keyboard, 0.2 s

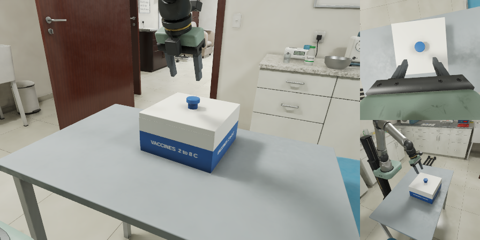R 20 145 640, 18 92 34, 87 0 -49, 66. Camera 1190, 1 40 91, 100 -3 0

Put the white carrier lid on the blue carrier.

> a5 r10 s9
